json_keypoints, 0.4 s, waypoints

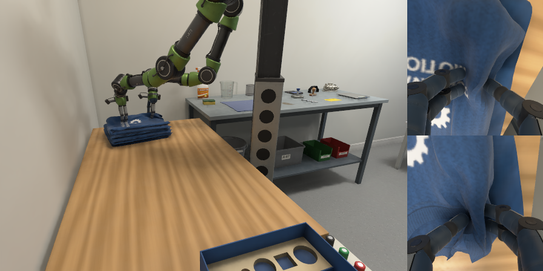R 554 -148 893, 17 -1 -98, 55 -83 11, 16, tips 0 -17 146, 12 15 147, -12 18 147. L 686 -42 896, 5 -9 -99, 65 -75 10, 22, tips 0 19 146, 12 -20 147, -12 -20 147. Base. Camera -36 1163 1284, 18 -92 -35, -98 -19 0
{"right": {"points": [533.1, -145.8, 1011.6, 544.0, -132.5, 891.4, 564.1, -162.6, 895.5], "thumb": [0.0, -17.1, 145.8], "index": [11.5, 15.1, 147.0], "middle": [-11.5, 17.6, 146.8]}, "left": {"points": [679.1, -31.4, 1015.2, 699.1, -57.7, 898.0, 672.1, -26.4, 893.8], "thumb": [0.0, 18.7, 145.5], "index": [11.5, -20.3, 146.6], "middle": [-11.5, -19.8, 146.9]}, "base": [0.0, 0.0, 0.000]}

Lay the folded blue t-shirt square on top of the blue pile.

{"right": {"points": [532.9, -145.5, 1011.1, 548.3, -139.0, 891.9, 559.3, -155.6, 894.1], "thumb": [0.0, -8.1, 145.3], "index": [11.5, 6.8, 146.2], "middle": [-11.5, 8.0, 146.2]}, "left": {"points": [676.3, -28.3, 1013.5, 689.2, -46.5, 895.2, 676.2, -31.4, 893.2], "thumb": [0.0, 10.6, 145.8], "index": [11.5, -12.9, 146.7], "middle": [-11.5, -11.0, 147.1]}}
